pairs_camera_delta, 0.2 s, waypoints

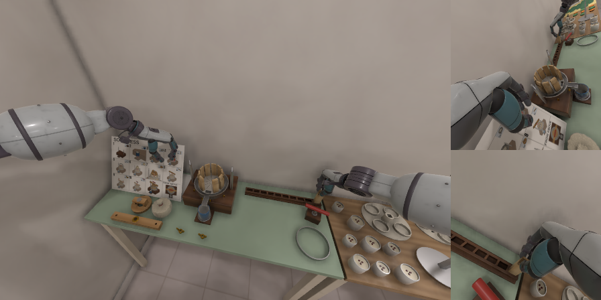R 469 199 781, 0 76 65, 23 -63 74, 3, tips 22 46 153, 34 70 154, 9 68 154. L -271 33 738, 0 78 62, -84 34 -42, 20, tips 22 -38 153, 33 -78 154, 9 -78 155. Base. Head 6 38. Camera 746, 0 -79 -62

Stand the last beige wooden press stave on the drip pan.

R: position x=+0 y=+0 z=+0 grip=-3 thumb thumb_x=+2 thumb_y=+21 thumb_z=-8 index index_x=-2 index_y=-8 index_z=-3 middle middle_x=-1 middle_y=-10 middle_z=-4 | L: position x=+0 y=+0 z=+0 grip=+1 thumb thumb_x=+0 thumb_y=+0 thumb_z=+0 index index_x=+0 index_y=-1 index_z=+0 | base forward=+0 left=+0 turn_left=+0.0
